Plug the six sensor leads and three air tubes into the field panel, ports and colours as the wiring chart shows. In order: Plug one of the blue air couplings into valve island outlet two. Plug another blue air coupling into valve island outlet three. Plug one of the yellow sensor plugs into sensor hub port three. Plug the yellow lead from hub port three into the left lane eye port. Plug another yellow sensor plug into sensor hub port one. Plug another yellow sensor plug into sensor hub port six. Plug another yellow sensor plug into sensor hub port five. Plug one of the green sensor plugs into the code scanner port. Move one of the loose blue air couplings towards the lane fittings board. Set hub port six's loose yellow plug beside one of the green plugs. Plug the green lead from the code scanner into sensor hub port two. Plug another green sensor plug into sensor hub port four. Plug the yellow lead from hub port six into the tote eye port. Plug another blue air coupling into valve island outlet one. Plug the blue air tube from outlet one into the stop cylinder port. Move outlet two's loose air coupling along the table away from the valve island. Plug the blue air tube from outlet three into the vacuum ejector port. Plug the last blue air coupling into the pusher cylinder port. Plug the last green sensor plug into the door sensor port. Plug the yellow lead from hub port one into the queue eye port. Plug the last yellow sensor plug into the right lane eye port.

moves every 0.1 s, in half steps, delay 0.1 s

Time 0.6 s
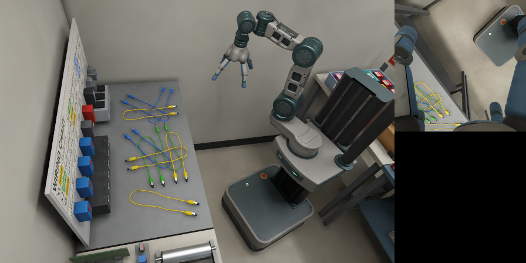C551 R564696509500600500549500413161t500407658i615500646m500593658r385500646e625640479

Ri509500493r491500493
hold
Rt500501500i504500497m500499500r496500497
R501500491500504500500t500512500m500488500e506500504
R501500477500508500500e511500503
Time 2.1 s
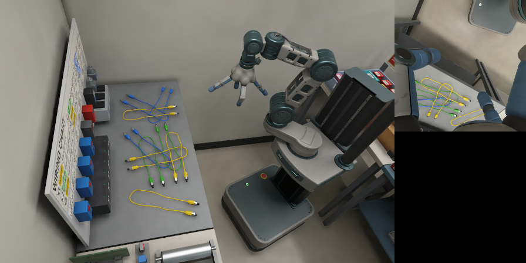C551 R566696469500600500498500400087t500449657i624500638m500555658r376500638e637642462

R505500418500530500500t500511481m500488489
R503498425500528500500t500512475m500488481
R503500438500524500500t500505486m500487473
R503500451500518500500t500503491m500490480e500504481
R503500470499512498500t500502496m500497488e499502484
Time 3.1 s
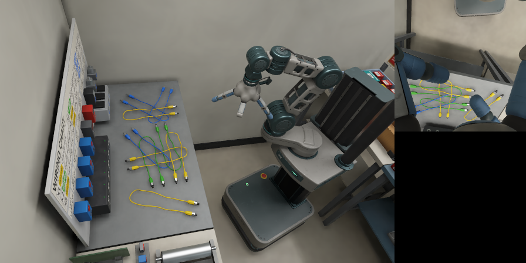C551 R568696447500600500468500405046t500468628i623500639m500533630r377500639e638644454

Rt500506496i493500506m500492494r507500506 E535524
Rt500505496m500492494 E568547
Ri493500505r507500505 E596566
Ri493500505m500497499r507500505 E609575
Rt500502497i493500505m500499500r507500505 E603571
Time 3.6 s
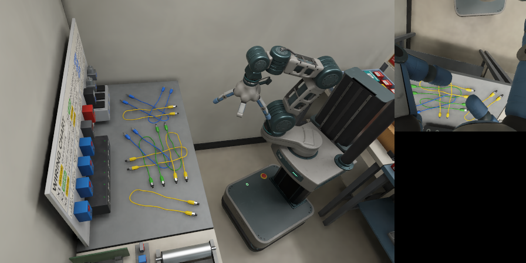C551 R568696447500600500468500405032t500472627i615500646m500524622r385500646e638644454

Ri493500505r507500505 E579554
Ri493500505r507500505
Ri493500504r507500504
hold
Ri496500502r504500502
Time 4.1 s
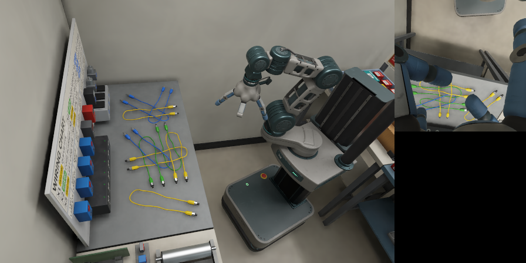C551 R568696447500600500468500405031t500473627i604500653m500523622r396500653e638644454

Ri496500502r504500502
Ri496500502r504500502
Ri496500502r504500502
Rt500496501i518500489m500508505r482500489
Ri519500488r481500488
Ri517500488m500507504r483500488
Ri496500502m500496502r504500502
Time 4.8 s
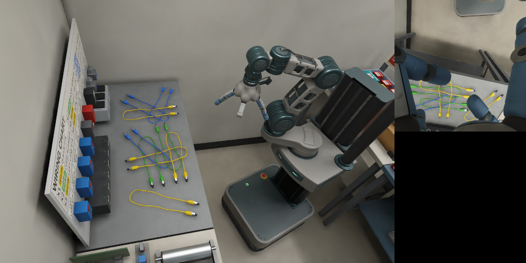C551 R568696447500600500468500405040t500470628i612500648m500528626r388500648e638644454

Ri491500507m500496502r509500507
Ri488500508m500496502r512500508
Ri487500507m500496502r513500507
Ri487500507m500496502r513500507
Ri487500506m500496502r513500506
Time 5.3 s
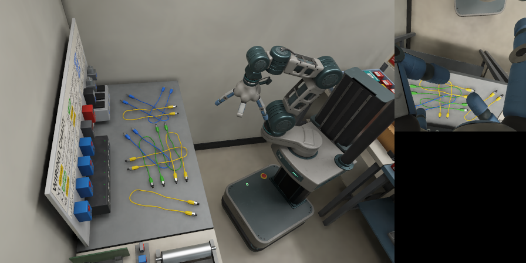C551 R568696447500600500468500405037t500469628i602500654m500524630r398500654e638644454

Ri487500506m500496502r513500506
Ri486500505m500495502r514500505
Ri486500505m500495502r514500505
Ri486500504m500495502r514500504
Ri486500503m500495501r514500503
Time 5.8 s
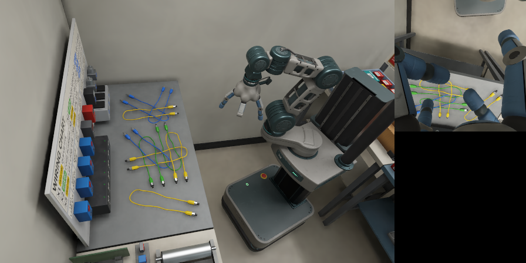C551 R568696447500600500468500405031t500469628i584500662m500519633r416500662e638644454

Ri486500503m500495501r514500503
Ri486500502m500495501r514500502
Ri486500502m500496501r514500502 B500500497
Ri486500501m500498502r513500501 B500500489
Ri486500500m500500503r511500500 B500500477
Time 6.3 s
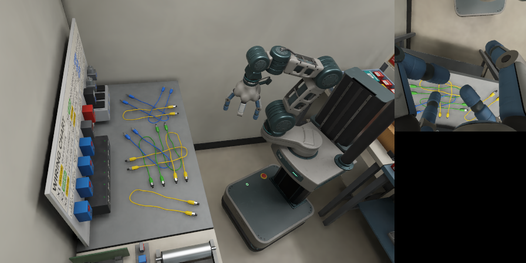C551 R568696447500600500468500405024t500469628i563500666m500511634r437500666e638644454

Ri486500500m500501503 B500500465
Ri486500499m500502504r506500499 B500500455
R499500502i486500499m500502504r505500499 B500500447
Ri486500498m500502504r505500499 B500500439
Ri486500497m500502504r505500499 B500500432
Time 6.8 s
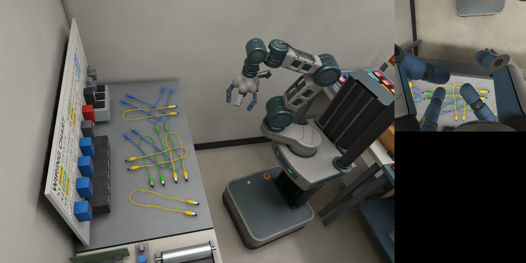C551 R568696461500600500455500411025t500469628i542500666m500513640r449500665e639644458

Ri486500497m500502504r505500499 B500500428
Ri487500496m500503504r505500499 B500500425
Ri487500496m500503504r505500499 B500500424
Ri487500495m500504504r504500499 B500500424
Ri487500495m500504503r504500498 B500500427
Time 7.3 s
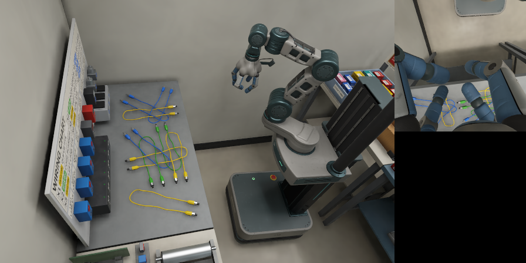C551 R575696489500600500432500427029t500469628i522500661m500517646r456500664e642644466

Ri488500494m500504503 B500500432
Ri488500494m500503503r503500498 B500500438
Ri488500493m500503503r504500498 B500500446
Ri488500493m500503503r505500498 B500500455
Ri489500492m500503503r505500498 B500500465
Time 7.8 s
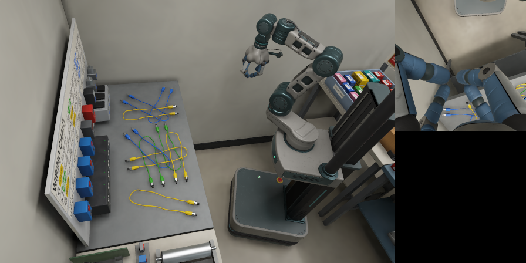C551 R587696511500600500416500446034t500469628i503500652m500522651r462500661e647644472

Ri489500492m500503503r504500498 B500500476
R499500498i490500491m500503503r504500498 B500500488
Ri490500491m500503503r503500498 B503500497
Ri491500491m500504503 B511500501
Ri493500492 B522500501
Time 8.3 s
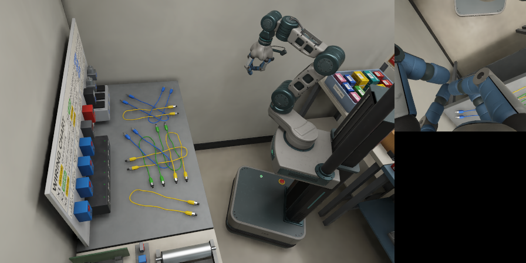C551 R592696517500600500412500453039t500469628i487500640m500527655r468500658e648644474

R496500500500500500500i496500494m500502501 B533500501
Ri497500495 B543500501
Ri498500495 B551500501
Ri498500495 B557500500
Ri498500496 B562500500
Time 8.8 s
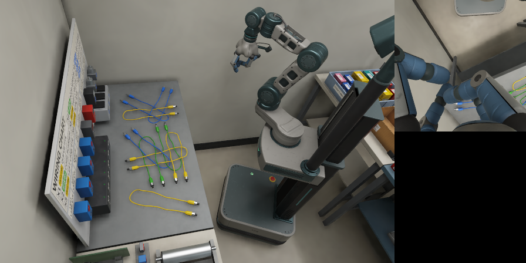C551 R573696522500600500412500453042t500469628i479500630m500530657r469500658e629644479

Ri499500496 B564500500
Ri499500496 B563500501
Ri499500496 B561500501
Ri499500496 B556500501
Ri499500496 B549500500
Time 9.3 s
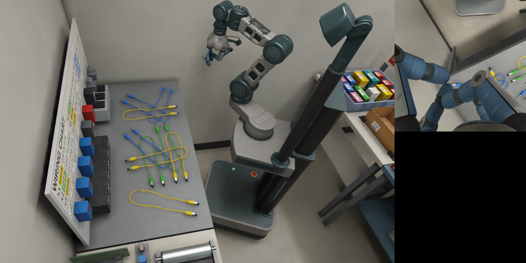C551 R538696530500600500412500453042t500469628i477500624m500530657r469500658e595644487

Ri499500496 B541500500
Ri499500496 B531500500
Ri499500496 B520500500
Ri499500496 B509500501
Ri500500496 B504500508
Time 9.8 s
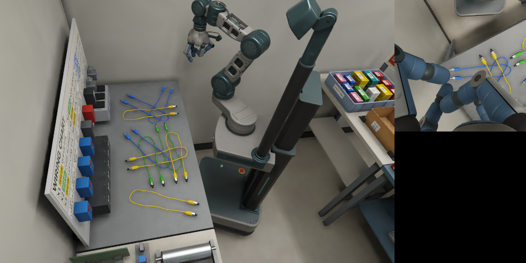C551 R518696535500600500412500453042t500469628i476500618m500530657r469500658e575644492

Ri500500496 B506500523
Ri500500496 B511500540
R496502500i500500496 B515501553
R497500499i500500495 B517501562
R499500498i500500495 B518501565
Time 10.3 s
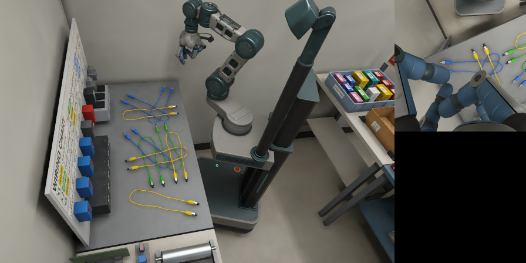C551 R507696527500600500418500443042t500469628i475500612m500530657r469500658e567644490

Ri500500495 B518501563
Ri500500495 B516501557
Ri500500495 B513501545
Ri500500496 B509501530
Ri501500496 B505500513
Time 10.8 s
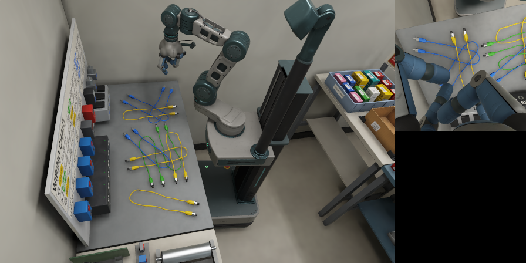C551 R487696506500600500433500426042t500469628i476500604m500530657r469500658e554644485

R502500504i501500496
Ri501500496
hold
Ri500500499
hold
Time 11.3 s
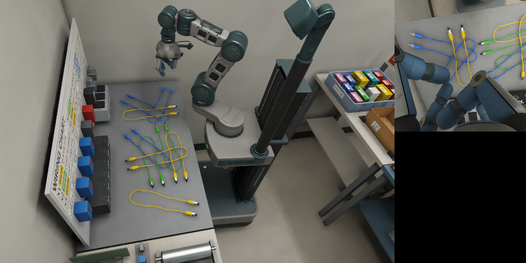C551 R485696505500600500434500425042t500469628i477500598m500530657r469500658e553644484

hold
hold
R494502502500500502500
R483504509500498504500e495496514
R469506514502498506500e490492527
R455510519503496510500e484490533
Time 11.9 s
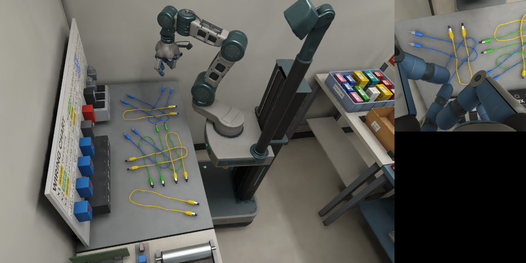C551 R483697505499600500435499424042t500469628i477500598m500530657r469500658e552644486

R443512520503496514500e483488539
R433516517501494516500e481488545
R427520511501494518500e479488550
R424524505499494520500e479492548
R425526495498492522500e481494543
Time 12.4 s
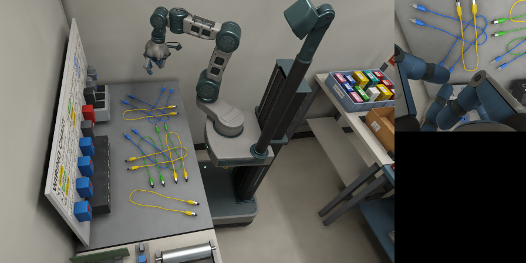C551 R467700510488599502438494422042t500469628i476500598m500530657r469500658e546640496

R427528485496492524500e483498539
R432530475496492524500e484500531
R441532466495494520500e484504523
R449530461493494519500e487506517
R459526461491494519500e491508513
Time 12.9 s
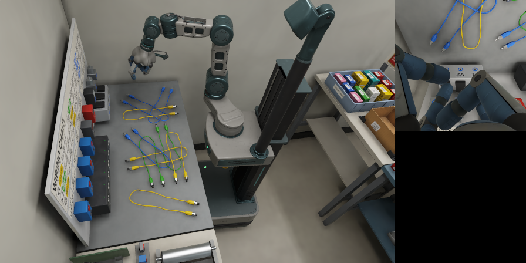C551 R448708505470595498446481418042t500469628i476500598m500530657r469500658e539640505

R469522464493496517500e495508508
R478518467495496512500e494508504
R484512475495496508500
R491506487
hold
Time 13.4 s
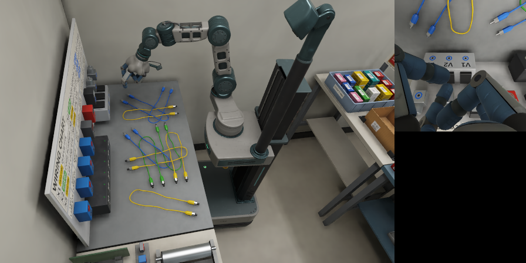C551 R440714496459591491452471417042t500469628i476500598m500530657r469500658e537642507

hold
hold
R499522510500506500500
R495544520500512498500
R494556524500522498500
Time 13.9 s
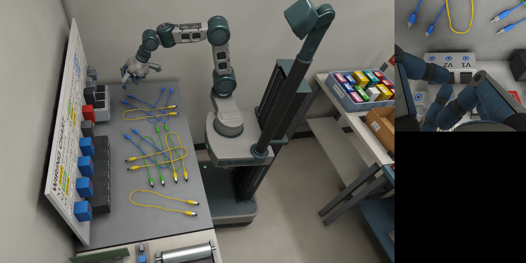C551 R439717497459591492450470419042t500469628i476500598m500530657r469500658e536642507

R492560525500530498500
R494564524502534498500
R492566527502536498500
R492566527502536500500
R492566525502536502500
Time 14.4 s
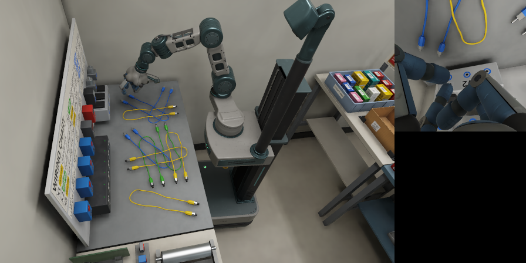C551 R437735505460592504428472436042t500469628i476500598m500530657r469500658e529644506

R492564525500536502500
R492564525500536502500
R492558525502532504500
R491552521502526504500e467524492
R495534514502518502500
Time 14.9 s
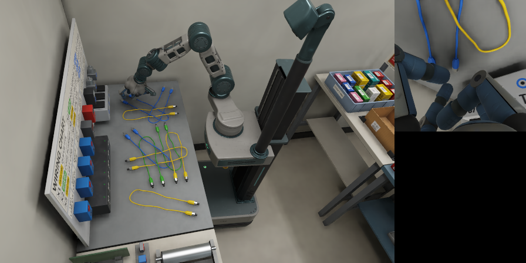C551 R434751511462591517413470462042t500469628i476500598m500530657r469500658e518649503

R499518508
R498506502500502500500
R500502500
hold
hold
R494518502
